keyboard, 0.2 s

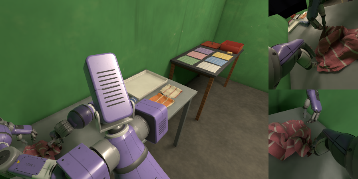R -406 803 592, 0 100 0, -78 0 62, 0, tips 17 39 125, 22 51 125, 8 49 126, -12 47 122. L -584 805 610, -2 100 3, -82 0 -57, 20, tips 13 -29 124, 23 -64 126, 4 -64 126, -13 -64 122. Base. Camera 1702, 3 56 83, 100 -5 0

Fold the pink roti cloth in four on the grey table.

L> a1 f2 k1 e2 z6 thumb 1 3 0 index 0 -3 0 middle 0 -3 0 ring 0 -2 0
